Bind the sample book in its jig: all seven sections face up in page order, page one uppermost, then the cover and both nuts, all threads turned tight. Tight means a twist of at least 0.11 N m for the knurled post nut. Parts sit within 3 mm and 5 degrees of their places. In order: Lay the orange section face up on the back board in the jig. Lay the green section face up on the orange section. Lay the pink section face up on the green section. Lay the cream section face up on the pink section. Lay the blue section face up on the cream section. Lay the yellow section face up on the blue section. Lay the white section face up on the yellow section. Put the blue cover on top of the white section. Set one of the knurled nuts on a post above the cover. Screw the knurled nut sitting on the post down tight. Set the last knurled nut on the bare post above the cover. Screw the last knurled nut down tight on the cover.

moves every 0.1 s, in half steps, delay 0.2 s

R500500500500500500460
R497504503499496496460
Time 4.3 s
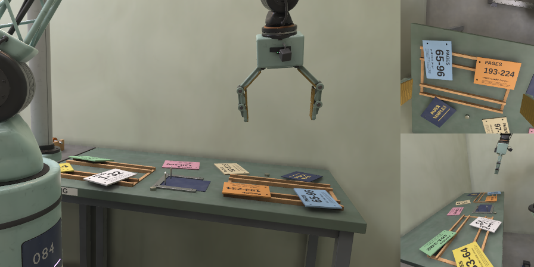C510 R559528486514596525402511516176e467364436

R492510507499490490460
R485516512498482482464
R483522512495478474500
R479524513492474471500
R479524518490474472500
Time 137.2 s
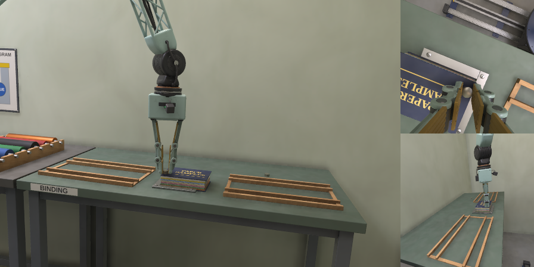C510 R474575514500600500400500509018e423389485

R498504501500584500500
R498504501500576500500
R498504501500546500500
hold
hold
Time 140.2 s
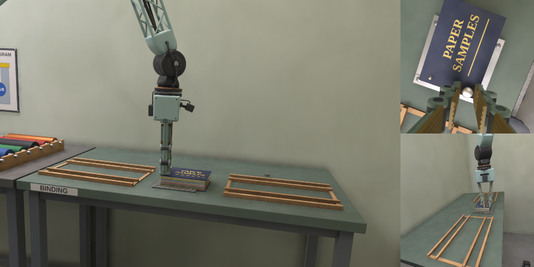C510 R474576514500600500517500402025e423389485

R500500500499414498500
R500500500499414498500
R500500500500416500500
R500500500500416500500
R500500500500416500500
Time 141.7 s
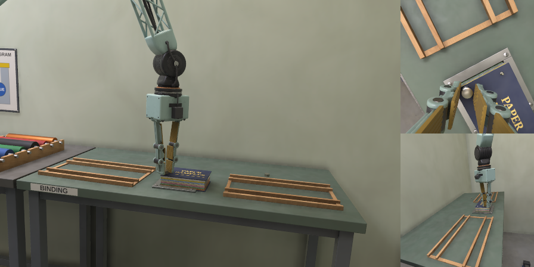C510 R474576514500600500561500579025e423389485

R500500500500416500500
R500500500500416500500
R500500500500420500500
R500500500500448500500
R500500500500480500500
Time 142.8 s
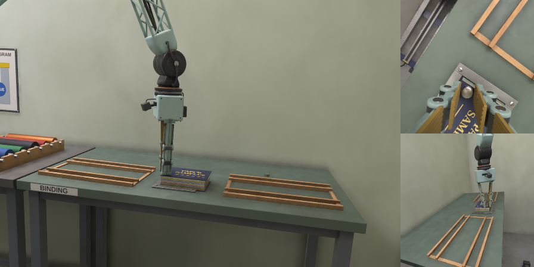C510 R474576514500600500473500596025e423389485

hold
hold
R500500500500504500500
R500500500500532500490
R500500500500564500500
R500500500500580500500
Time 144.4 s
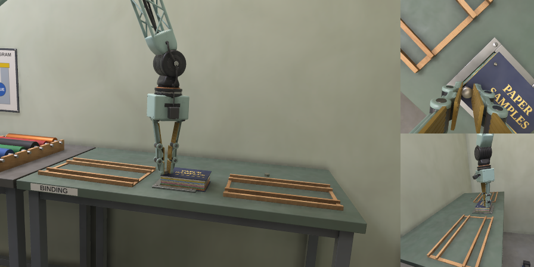C510 R474576514500600500595500531018e423389485

R500500500500584500500
R500500500500584500500
R500500500500584500500
R500500500500584500500
R500500500500584500500
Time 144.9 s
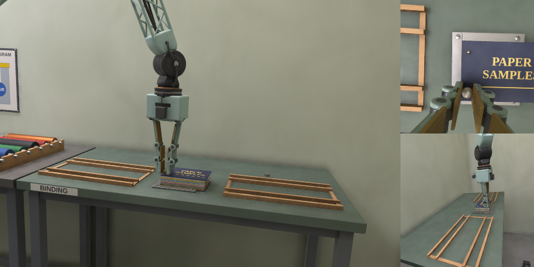C510 R474576514500600500590500456018e423389485

R500500500500584500500
R500500500500584500500
R500500500500584500500
R500500500500584500500
R500500500500584500500
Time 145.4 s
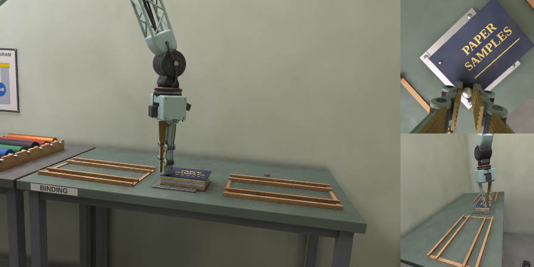C510 R474576514500600500535500406018e423389485

R500500500500584500500
R500500500500584500500
R500500500500584500500
R500500500500586500500
R500500500500584500500
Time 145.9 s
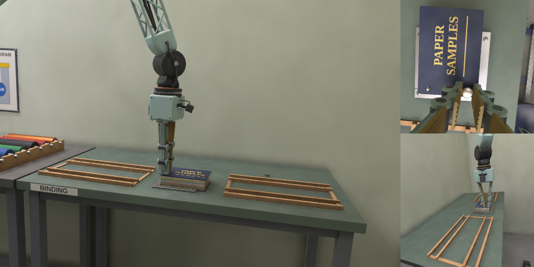C510 R474576514500600500460500408018e423389485

R500500500500584500500
R500500500500584500500
R500500500500584500500
R500500500500584500500
R500500500500584500500
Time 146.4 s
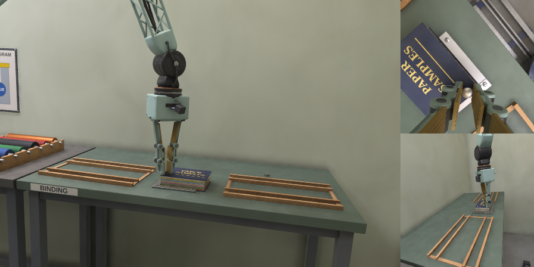C510 R474576514500600500407500462018e423389485

R500500500500584500500
R500500500500584500500
R500500500500584500500
R500500500500584500500
R500500500500578500500
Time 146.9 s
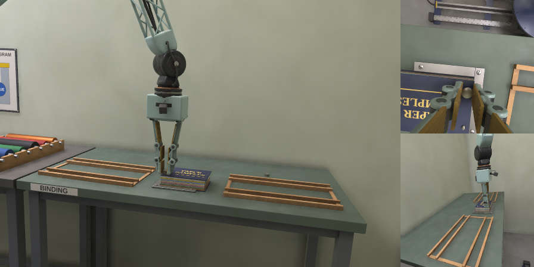C510 R474576514500600500407500537018e423389485

R500500500500548500500
hold
hold
R500500500500500500510
R500500500500500500506
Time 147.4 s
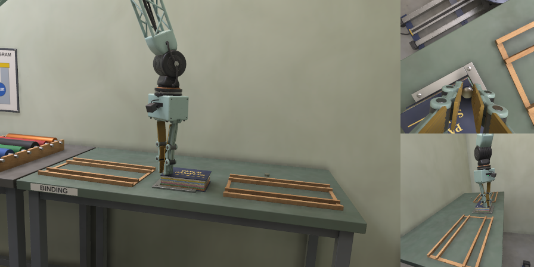C510 R474576514500600500432500573018e423389485

hold
hold
hold
R500500500500478500500
R500500500500446500500
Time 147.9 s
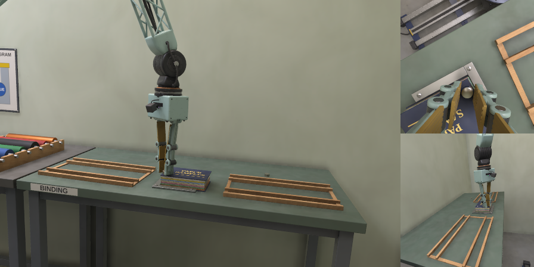C510 R474576514500600500432500573025e423389485

R500500500500422500500
R500500500500416500500
R500500500500416500500
R500500500500416500500
R500500500500416500500
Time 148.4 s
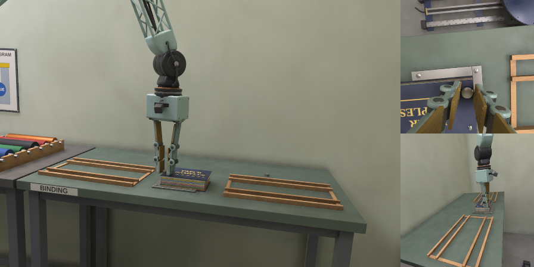C510 R474576514500600500403500526024e423389486

R500500500500416500500
R500500500500416500500
R500500500500416500500
R500500500500416500500
R500500500500416500500
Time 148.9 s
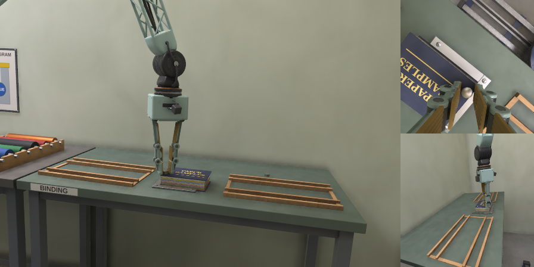C510 R474576514500600500413500452024e423389485

R500500500500416500500
R500500500500416500500
R500500500500416500500
R500498500500416500500
R500498500500416500500
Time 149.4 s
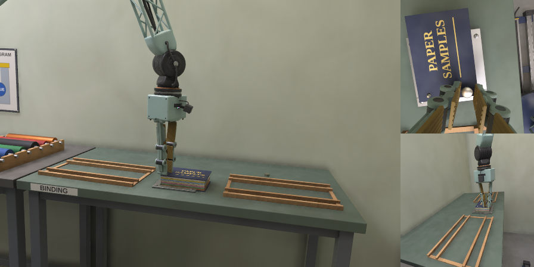C510 R474576514500600500471500404024e423389485

R500500500500416500500
R500502500500416500500
R500500500500416500500
R500500500500416500500
R500500500500416500500
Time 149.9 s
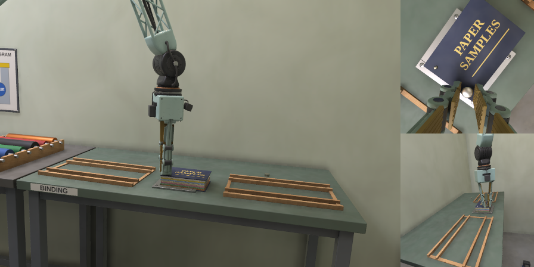C510 R474576514500600500545500411024e423389485

R500500500500416500500
R500500500500416500500
R500500500500416500500
R500500500499416498500
R500500500499416498500
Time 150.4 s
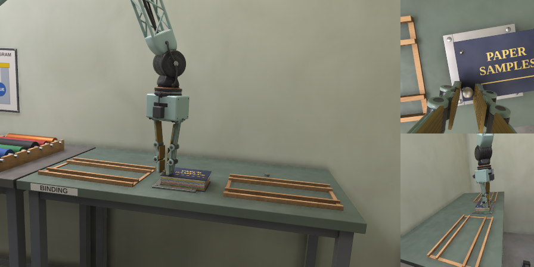C510 R474576514500600500594500467024e423389485

R500500500500416500500
R500500500500416500500
R500500500500416500500
R500500500500416500500
R502500499500416500500
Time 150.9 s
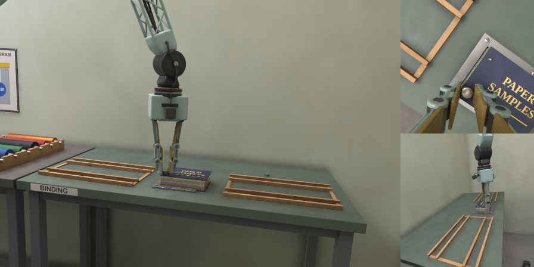C510 R474576514500600500591500542025e423389485

R500500500500416500500
R500500500500416500500
R500500500500416500500
R500500500500416500500
R500500500500416500500
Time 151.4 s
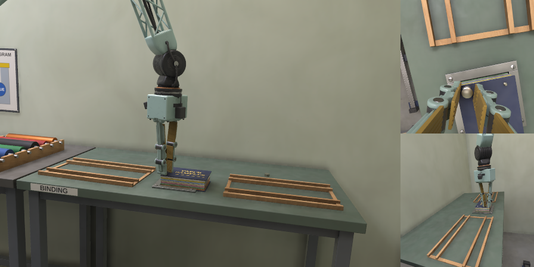C510 R474576514500600500536500593025e423389485

R500500500500418500500
R499500498500444500500
R500500500500476500500
R500500500
hold
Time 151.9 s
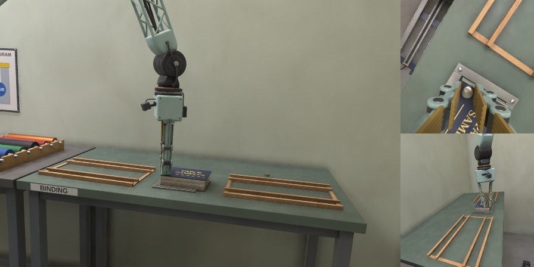C510 R474576514500600500474500596025e423389485

R500500500500502500488
hold
hold
hold
R500500500500502500500
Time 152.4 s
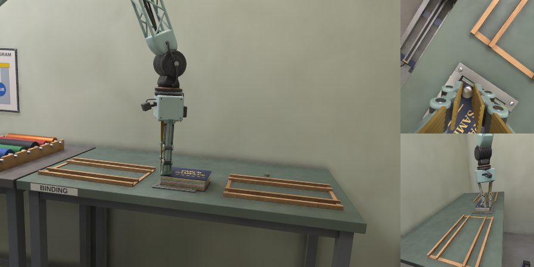C510 R474576514500600500474500596018e423389485

R500500500500528500500
R500500500500560500490
R500500500500580500500
R500500500500584500500
R498500501500584500500
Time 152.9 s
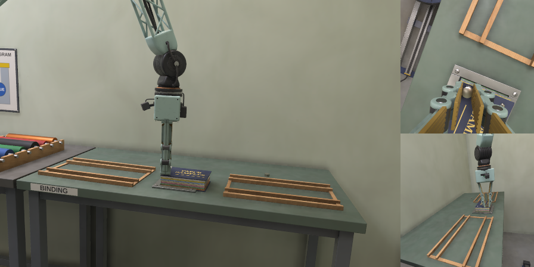C510 R474576514500600500509500600018e423389485

R498500501500584500500
R500500500500584500500
R500500500500584500500
R500500500500584500500
R500500500500584500500
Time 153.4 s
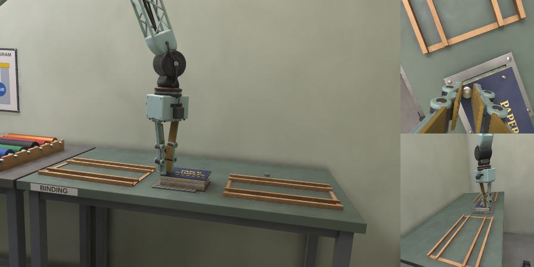C510 R474576514500600500576500565018e423389485

R500500500500584500500
R500500500500584500500
R500500500500584500500
R500498500500584500500
R500498500500584500500
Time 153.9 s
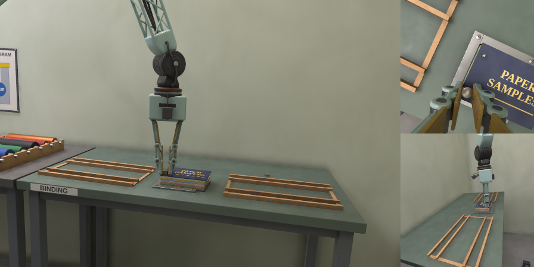C510 R474576514500600500600500494018e423389485

R500498500500584500500
R500498500500584500500
R500498500500584500500
R500498500500584500500
R500498500500584500500
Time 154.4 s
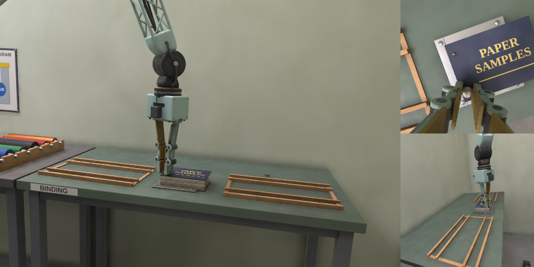C510 R474576514500600500568500427018e423389485

R500498500500584500500
R500498500500584500500
R500498500500584500500
R500498500500584500500
R500498500500584500500
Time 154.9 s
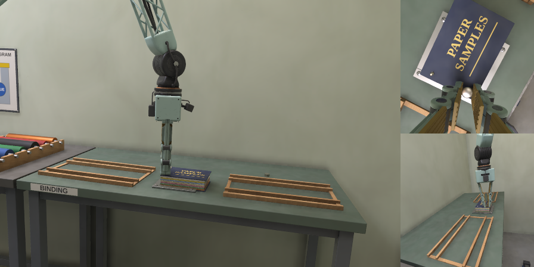C510 R474576514500600500499500400018e423389485

R500500500500584500500
R500500500500584500500
R500498500500584500500
R500498500500584500500
R500498500500584500500
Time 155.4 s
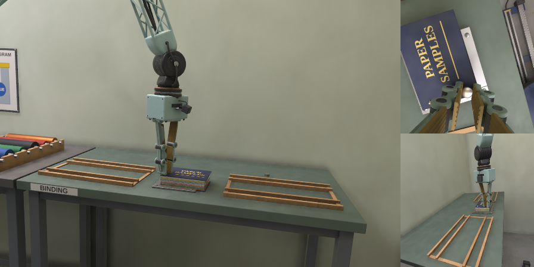C510 R474576514500600500430500429018e423389486

R500498500500586500500
R500498500500586500500
R500498500500584500500
R500498500500584500500
R500498500500584500500
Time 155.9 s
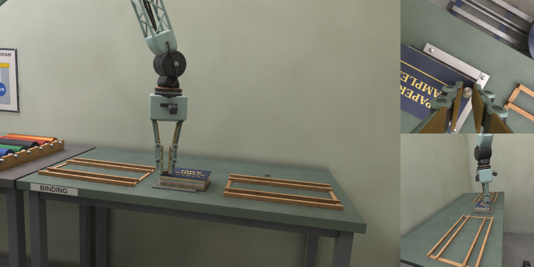C510 R474576514500600500400500498018e423389485

R499498498500584500500
R499498498500584500500
R500498500500578500500
R500498500500550500500
hold
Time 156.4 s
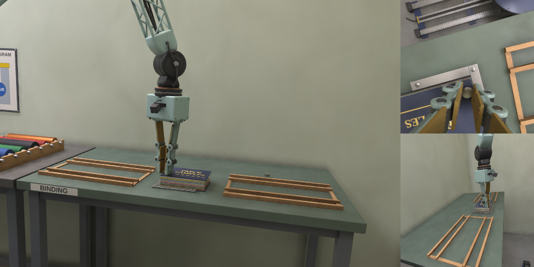C510 R474576514500600500426500567018e423389485

hold
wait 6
R500498500500500500510
R500498500500500500507
hold
hold
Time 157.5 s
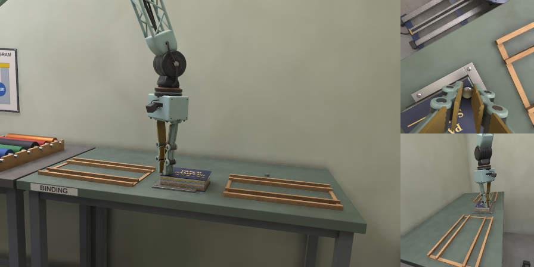C510 R474576514500600500432500573020e423389485

R500500500500482500500
R500500500500450500500
R500500500500424500500
R500500500500416500500
R500500500500416500500
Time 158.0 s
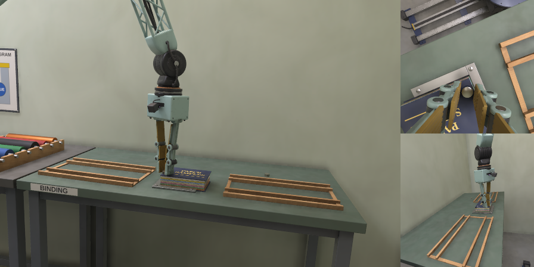C510 R474576514500600500417500555025e423389485

R500500500500416500500
R500500500500416500500
R500500500500416500500
R500500500500416500500
R500500500500416500500
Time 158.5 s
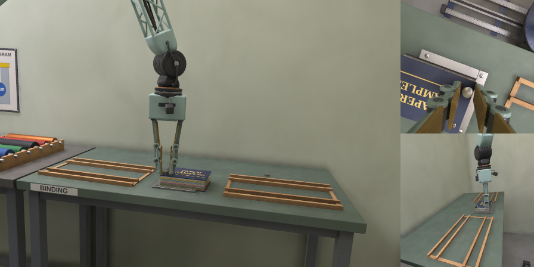C510 R474576514500600500402500482025e423389485

R500500500500416500500
R500500500500416500500
R500500500500416500500
R500500500500416500500
R500500500500416500500
